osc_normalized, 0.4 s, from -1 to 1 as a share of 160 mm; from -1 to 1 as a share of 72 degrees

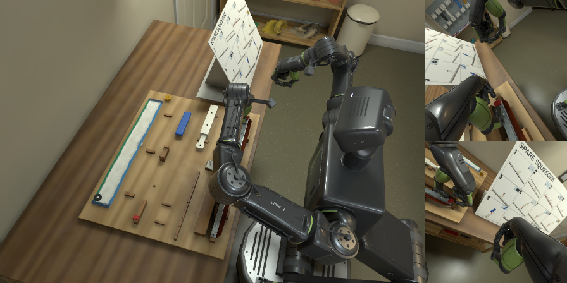R 257 -347 90, 0 1 -100, 98 -21 0, 0, tips 17 40 106, 20 52 107, 7 44 68, -10 41 61, -22 41 55. L 358 -196 38, -5 6 -100, 3 100 6, 12, tips 17 -28 106, 17 -66 108, 6 -43 72, -10 -41 61, -21 -40 57. Base. Camera 289 621 945, 13 -59 -79, -96 -27 4

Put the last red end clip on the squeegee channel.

[0.000, 0.000, 0.000, 0.000, 0.000, 0.000, 1.00, 0.000, 0.000, 0.000, 0.000, 0.000, 0.000, 0.000, 0.000, 0.000, 0.000, 0.000, 0.000, 0.000, 0.000, 0.000, 0.063, 0.134, 0.146, 0.000, 0.000, 0.000, 0.75, 0.000, 0.000, 0.000, 0.000, 0.000, 0.000, 0.000, 0.000, 0.010, 0.000, 0.003, 0.016, -0.003, -0.001, 0.009, 0.000, 0.000, 0.000]
